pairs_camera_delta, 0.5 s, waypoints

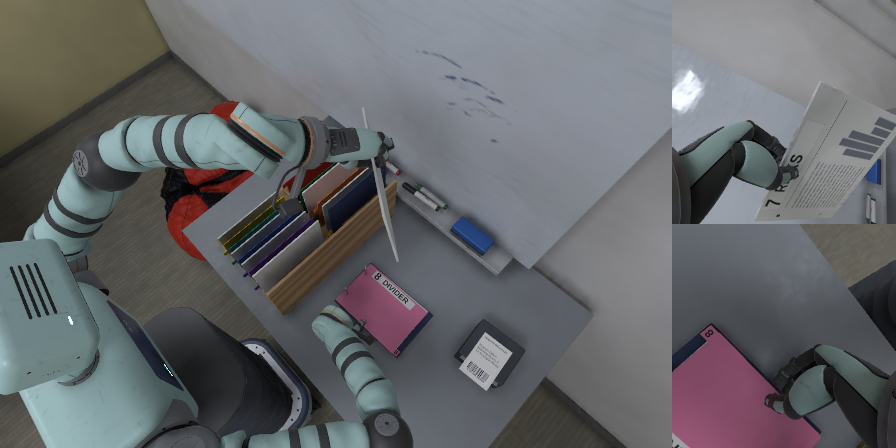R 65 273 1084, 59 -21 78, -40 77 50, 13, tips 15 26 104, 19 51 106, 1 50 105. L 57 -93 604, 34 10 94, -91 28 30, 0, tips 12 -33 104, 17 -44 105, 3 -45 104. Base. Camera 1872, -8 -45 -89

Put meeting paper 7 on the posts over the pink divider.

R: position x=-24 y=+8 z=-53 rotation rx=+14.5 ry=+12.2 rz=-7.4 grip=+11 thumb thumb_x=-2 thumb_y=-5 thumb_z=+0 index index_x=-1 index_y=+5 index_z=+0 middle middle_x=+2 middle_y=+6 middle_z=+0 | L: position x=+0 y=+0 z=+0 thumb thumb_x=+1 thumb_y=-16 thumb_z=-6 index index_x=+0 index_y=+10 index_z=-4 middle middle_x=+0 middle_y=+5 middle_z=-2 | base forward=+0 left=+0 turn_left=+0.0
